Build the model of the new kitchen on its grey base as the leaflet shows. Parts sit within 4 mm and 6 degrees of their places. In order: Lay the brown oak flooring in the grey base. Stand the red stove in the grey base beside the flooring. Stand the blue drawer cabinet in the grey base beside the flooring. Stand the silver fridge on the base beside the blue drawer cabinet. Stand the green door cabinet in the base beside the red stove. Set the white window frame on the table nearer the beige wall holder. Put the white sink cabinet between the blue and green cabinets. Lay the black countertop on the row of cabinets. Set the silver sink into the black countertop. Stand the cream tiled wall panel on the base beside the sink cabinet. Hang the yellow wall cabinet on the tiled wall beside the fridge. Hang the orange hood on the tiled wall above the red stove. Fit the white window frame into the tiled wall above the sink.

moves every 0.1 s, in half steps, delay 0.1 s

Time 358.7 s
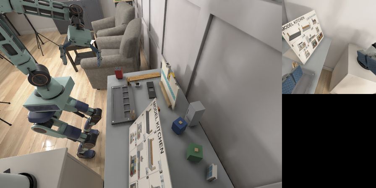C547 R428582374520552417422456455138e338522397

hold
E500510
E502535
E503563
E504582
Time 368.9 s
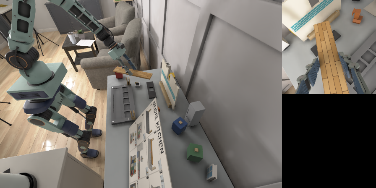C547 R475632427553582477459500409055e392508409

R458510436500540500500
R459512438498538500500
R459514440498538500500
R459518440500538500500e511506491
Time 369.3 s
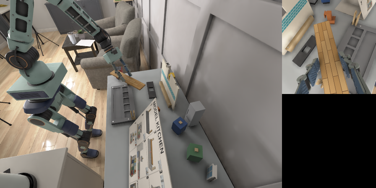C547 R466634413544582462434500425055e391507409

R459524440500536502500
R461532442500538502500
R464538448500538500500
R468546453498538500500
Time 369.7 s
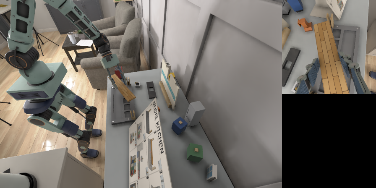C547 R457639400531582452416500446055e394509407

R473554461500538500500
R481562472500536500500
R486562480500532500500
R491552493500522500500
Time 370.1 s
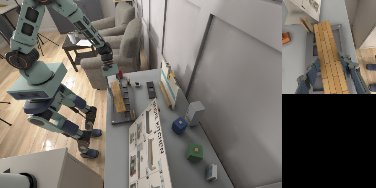C547 R451651391516582445404500473055e403517408

R496536496500512500500
R500518498
hold
hold
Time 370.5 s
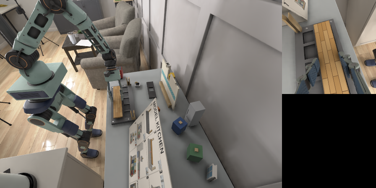C547 R450660389509582443401500484055e409524409

R496502502
R494506503
R496508502
R498510500
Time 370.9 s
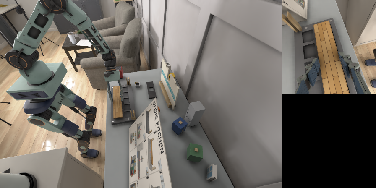C547 R450660390510582443401500484055e409524410

R500514500
R500516500
R500510500
hold
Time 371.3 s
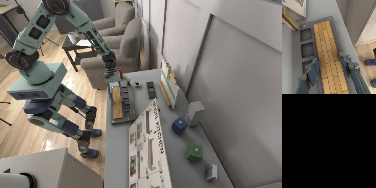C547 R449663390510582443401500484055e411526410

hold
R500502500500500500513
hold
hold
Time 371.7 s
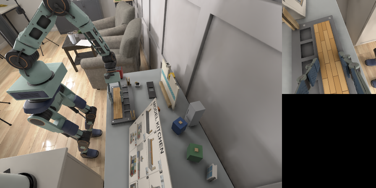C547 R449664390510582443401500484058e411527411

hold
R498490502
R499474508
R498456518510500501500
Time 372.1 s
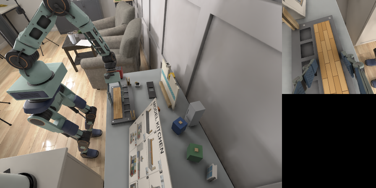C547 R449664390510582443401500484068e411526411

R498440530523502503500
R497436541533504506500
R496444551537504508500
R499454561539504506512
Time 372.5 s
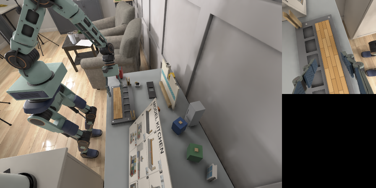C547 R448652396507589456401501485068e402515403

R498462567537504506500
R498470573539504506500
R499478575539504506500
R499482575539504506500
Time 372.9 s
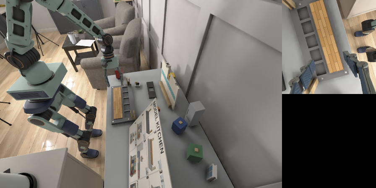C547 R448643410503598482401500488080e394509393

R499486579539504506500
R499490577539506504500e508516447
R499492579541506503500e511522442
R497494577541504503500
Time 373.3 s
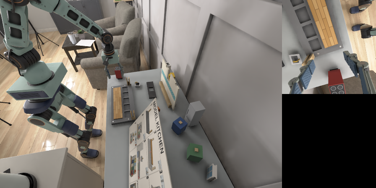C547 R447640425499600507400500491080e394511384

R497494579541504503500
R497496577539504504500
R498496571536504502500
R497498563532502502500
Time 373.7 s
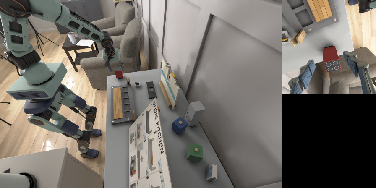C547 R447638444498592538400500494080e398517373

R497498547522502501500
R499500530
R499500512504500500500
R500500502
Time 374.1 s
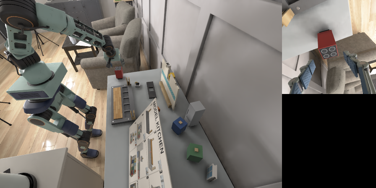C547 R446638455498585553400500496080e402524367

hold
hold
R496508504
R495520509
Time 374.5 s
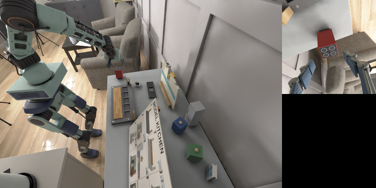C547 R446638455498584554400500496080e402524366

R495538513
R498552516
R500556516
R500550514
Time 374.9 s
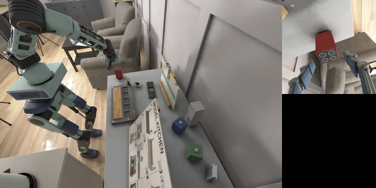C547 R445646458498584554400500496080e406529368

R499534510
R501520506
hold
R500502500
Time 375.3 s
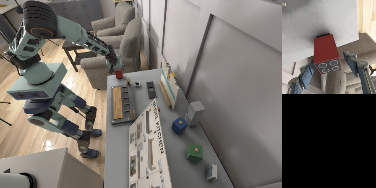C547 R445654460498584554400500496080e411534371

R500500500500500500460
R500500500500500500460
R500500500500500500460
R500500500500500500460
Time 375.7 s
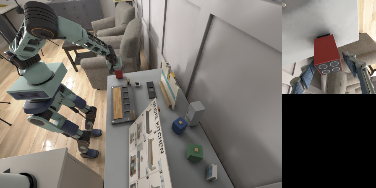C547 R446654460498584554400500496070e411534371

R500500500500500500460
R500500500500500500490
R500498500500500500490
R500486498500500500490
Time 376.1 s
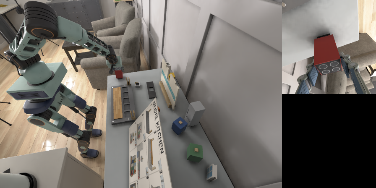C547 R445654460498584554400500496053e411534371

R497472492
R492462465
R488458435500498500500
R488466415
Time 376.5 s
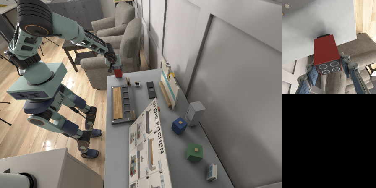C547 R445649457498585553400500496053e407530368

R493478404500496500500
R500484399500496500500
R504488397500496502500
R508492398500496500500
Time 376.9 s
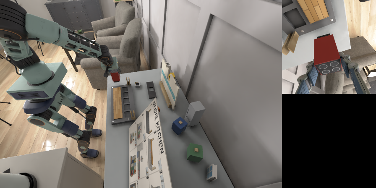C547 R443643436497585553400501494053e396527353

R514496400498496500500
R518496399498496500500
R524496398500496500500
R529498402500496500500
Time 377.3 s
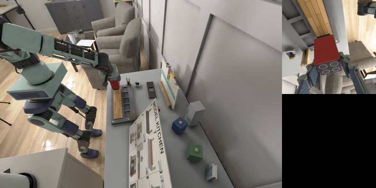C547 R446642414495585553400500491053e387530342

R533502404
R537502405498496500500
R539502405
R546504408500496498500
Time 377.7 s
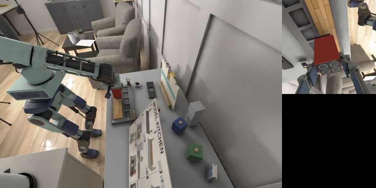C547 R452642392493585553401500488053e385537335

R550506412
R553510419498498500500
R552512429498498500500
R539514453
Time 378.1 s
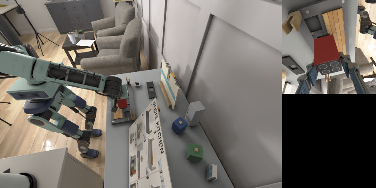C547 R463643372492585553401500485053e389546333

R523514475
R511508491
hold
hold
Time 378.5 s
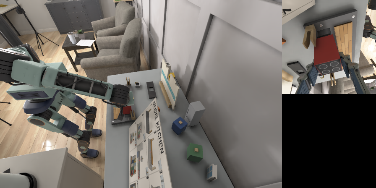C547 R469646365492585552401500485053e394552333

hold
R499498492500498500500
R496500486
R497504488
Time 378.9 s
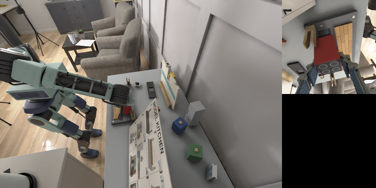C547 R469646364492585552401500484053e394552333

R500508496
R500514500
R500520500
R500522500
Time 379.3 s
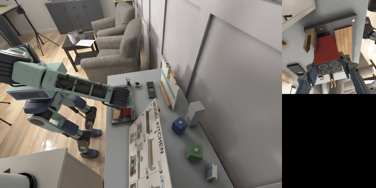C547 R468648363491585552401500484053e394554333

R500522500
R500514500
hold
hold
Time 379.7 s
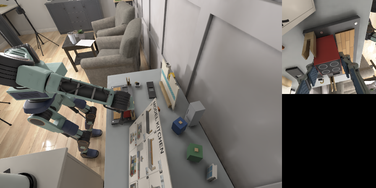C547 R468652363491585552401500484053e395556333

R500502500500500500513
hold
hold
hold
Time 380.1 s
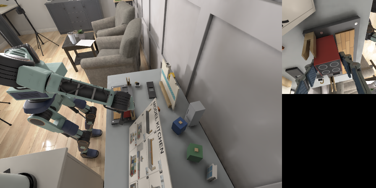C547 R468652363491585552401499484064e395556333

R502490498
R501476494
R502456486496500498500
R501438478486496498500
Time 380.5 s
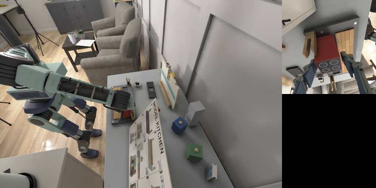C547 R468650362491585552401500484066e394555333

R499434474475492495500
R499442476469490494500
R499452476465490494503
R499454476465490492500
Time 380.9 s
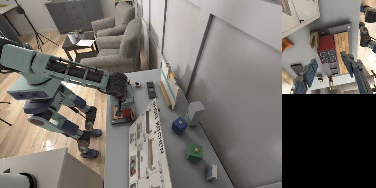C547 R468637357492592537402500479066e392541337

R499454476465490492500
R497454476465490492500
R499454478465490490500e476442539
R499452476464490488500
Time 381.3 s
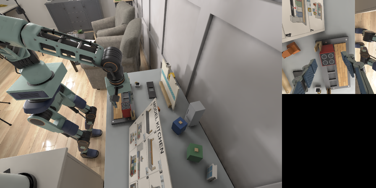C547 R468626352496599511404500472069e388526347

R497454474466490488500
R499454476467490490500
R499454476466492488500
R499454476466490486500
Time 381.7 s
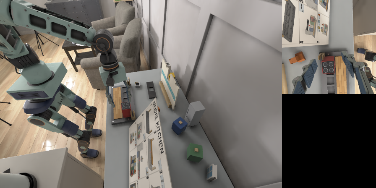C547 R468616346506599485407500464069e382514356

R499452476466490486500
R499452476466490486500
R499454478468492486500
R499454478470492485500
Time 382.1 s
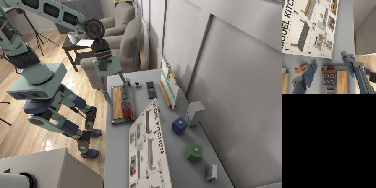C547 R468605341518590461409500458069e375505367

R500460480477492489500
R500470486483494494500
R501482492492498497500
R500492496
